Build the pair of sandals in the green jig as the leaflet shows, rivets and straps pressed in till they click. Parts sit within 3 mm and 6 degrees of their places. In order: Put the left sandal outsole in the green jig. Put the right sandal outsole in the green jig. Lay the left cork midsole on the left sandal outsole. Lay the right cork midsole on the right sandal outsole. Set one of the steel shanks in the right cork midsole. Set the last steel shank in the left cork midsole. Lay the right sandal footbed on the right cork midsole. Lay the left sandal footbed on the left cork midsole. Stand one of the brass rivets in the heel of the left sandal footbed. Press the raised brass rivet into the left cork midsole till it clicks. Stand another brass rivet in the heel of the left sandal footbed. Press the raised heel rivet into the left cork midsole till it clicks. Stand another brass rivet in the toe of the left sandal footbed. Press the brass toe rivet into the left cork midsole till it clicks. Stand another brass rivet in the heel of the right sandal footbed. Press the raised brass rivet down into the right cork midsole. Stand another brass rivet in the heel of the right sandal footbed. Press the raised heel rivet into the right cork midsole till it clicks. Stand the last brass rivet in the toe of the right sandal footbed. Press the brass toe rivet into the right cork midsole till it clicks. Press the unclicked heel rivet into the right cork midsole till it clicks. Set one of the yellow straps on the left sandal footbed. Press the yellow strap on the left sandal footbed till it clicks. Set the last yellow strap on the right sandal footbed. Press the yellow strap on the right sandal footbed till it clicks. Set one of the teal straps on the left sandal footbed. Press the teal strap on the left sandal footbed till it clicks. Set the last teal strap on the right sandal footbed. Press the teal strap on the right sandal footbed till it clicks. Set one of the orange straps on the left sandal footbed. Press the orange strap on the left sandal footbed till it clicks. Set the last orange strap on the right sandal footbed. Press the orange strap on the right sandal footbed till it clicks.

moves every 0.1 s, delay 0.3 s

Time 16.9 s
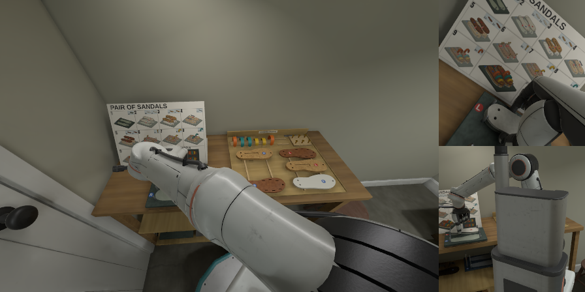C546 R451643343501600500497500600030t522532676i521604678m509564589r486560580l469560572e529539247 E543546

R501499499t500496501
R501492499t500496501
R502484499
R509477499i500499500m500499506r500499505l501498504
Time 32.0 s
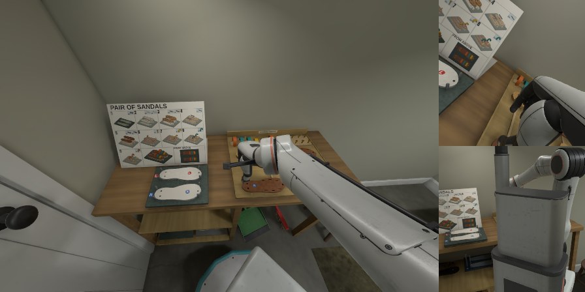C546 R532631339498600500492500600036t521526677i521606678m509562605r486557594l470556584e554535209 E543546

R552500512
R553500512500501498500
R553500512
R551500511
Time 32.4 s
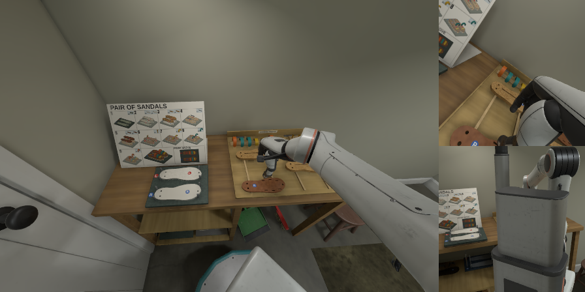C546 R552631344498600500492500600036t521526677i521606678m509562605r486557594l470556584e551535214 E543546

R551500512
R548500511
R543501509500500498500
R537503508
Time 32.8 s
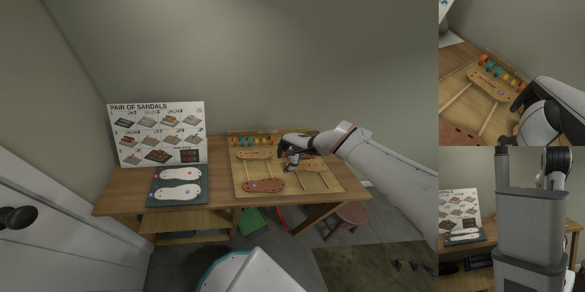C546 R574631350498600499493500600036t521526677i521606678m509562605r486557594l470556584e552534225 E543546

R527507506
R516511503
R507509501
R502504500
